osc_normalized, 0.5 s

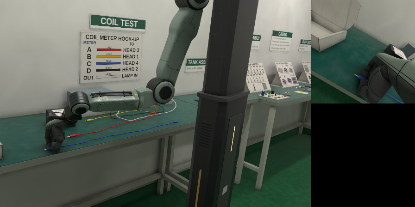R 409 433 -2, 3 16 -99, 98 -20 0, 0, tips 22 43 128, 25 66 131, 8 53 77, -13 50 69. Base. Camera -566 1073 510, 57 -78 -25, -79 -60 8

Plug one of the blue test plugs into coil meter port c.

[0.000, 0.002, 0.066, 0.000, 0.000, 0.000, 1.00, 0.003, 0.006, -0.001, 0.000, 0.000, 0.000, 0.000, 0.006, -0.007, 0.000, 0.000, 0.000, 0.000, 0.000, 0.000]
